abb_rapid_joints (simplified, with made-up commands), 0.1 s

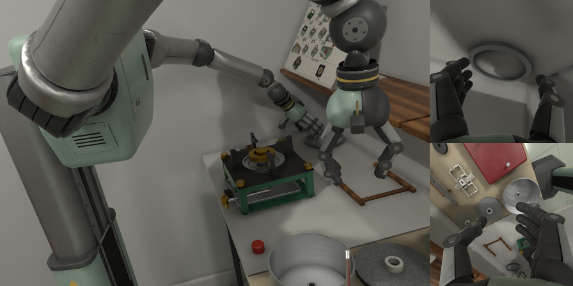R joints 130 35 -129 106 -67 26 -9, 523 -219 1144, 0 0 -100, -96 27 0, 51, tips 0 -35 145, 23 33 146, 0 34 147, -23 33 147. L joints 64 65 -98 58 -24 2 24, 626 640 866, 54 10 -84, -40 91 -15, 115, tips 0 73 145, 23 -61 146, 0 -60 147, -23 -62 146. Torso joints 841. Base. Camera 340 -740 1448, -8 92 -38, 99 2 -17
T_ROB_R: MoveAbsJ [129.5,34.7,-129.0,106.5,-67.2,26.5,-8.5], v10, fine, tool0;
T_ROB_R: g_MoveTo 51.0;
T_ROB_R: Set_thumb [0.0,-34.8,145.0];
T_ROB_R: Set_index [23.0,33.1,146.4];
T_ROB_R: Set_middle [0.0,33.9,146.6];
T_ROB_R: Set_ring [-23.0,33.5,146.8];
T_ROB_L: MoveAbsJ [63.9,65.2,-97.8,58.1,-24.3,2.3,24.3], v10, fine, tool0;
T_ROB_L: g_MoveTo 115.1;
T_ROB_L: Set_thumb [0.0,72.8,144.8];
T_ROB_L: Set_index [23.0,-61.5,146.5];
T_ROB_L: Set_middle [0.0,-60.0,146.5];
T_ROB_L: Set_ring [-23.0,-61.6,146.5];
Set_torso [840.6];
Set_base [0.0,0.0,0.0];

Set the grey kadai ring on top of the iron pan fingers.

T_ROB_R: MoveAbsJ [129.5,34.7,-129.0,106.4,-67.2,26.5,-8.6], v10, fine, tool0;
T_ROB_R: g_MoveTo 51.6;
T_ROB_R: Set_thumb [0.0,-35.1,145.1];
T_ROB_R: Set_index [23.0,33.0,147.1];
T_ROB_R: Set_middle [0.0,33.6,146.5];
T_ROB_R: Set_ring [-23.0,33.6,146.1];
T_ROB_L: MoveAbsJ [60.9,57.4,-96.6,45.4,-19.6,6.3,24.6], v600, fine, tool0;
T_ROB_L: g_MoveTo 99.1;
T_ROB_L: Set_thumb [0.0,64.5,144.9];
T_ROB_L: Set_index [23.0,-49.8,146.5];
T_ROB_L: Set_middle [0.0,-49.0,146.5];
T_ROB_L: Set_ring [-23.0,-50.0,146.5];
Set_base [0.0,-0.1,0.0];
